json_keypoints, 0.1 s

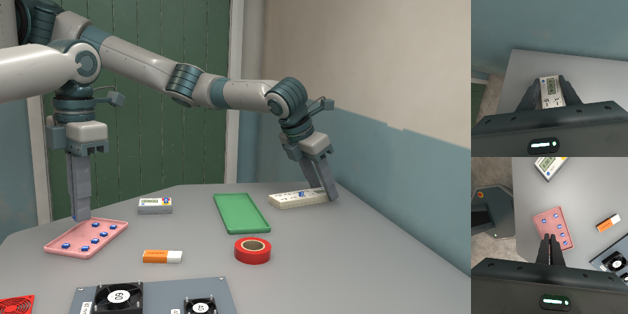R 532 -54 49, 0 -1 -100, 97 -26 0, 4. L 842 397 20, 28 41 -87, 83 -56 1, 50. Camera 1075 -509 332, -45 86 -25, 88 47 4
{"right": {"points": [531.5, -53.4, 168.6, 520.2, -50.9, 48.5, 543.2, -57.1, 48.6]}, "left": {"points": [808.3, 347.9, 124.1, 871.2, 377.9, 20.4, 813.4, 416.7, 20.0]}}

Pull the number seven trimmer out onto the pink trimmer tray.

{"right": {"points": [532.3, -52.1, 167.2, 522.8, -50.2, 47.2, 542.3, -55.4, 47.2]}, "left": {"points": [808.3, 347.8, 124.8, 866.7, 380.5, 21.0, 817.5, 413.6, 20.6]}}
